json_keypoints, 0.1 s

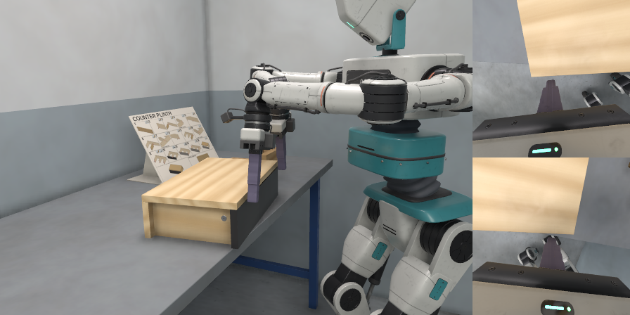R 341 -156 119, -12 -16 -98, -62 -76 20, 0. L 540 114 119, 14 15 -98, -55 -81 -20, 0. Base. Camera 846 972 420, -29 -93 -21, -95 30 -3
{"right": {"points": [355.5, -137.5, 236.6, 347.4, -148.7, 117.0, 335.0, -164.0, 121.0]}, "left": {"points": [523.5, 95.8, 236.3, 534.6, 105.5, 116.8, 545.6, 121.7, 120.8]}, "base": [0.0, 0.0, 0.000]}

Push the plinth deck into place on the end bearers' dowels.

{"right": {"points": [361.8, -152.5, 272.8, 357.4, -159.0, 152.6, 342.7, -172.5, 155.6]}, "left": {"points": [532.4, 94.1, 273.4, 549.3, 95.3, 154.2, 558.9, 112.6, 157.4]}, "base": [0.1, -0.1, 0.000]}
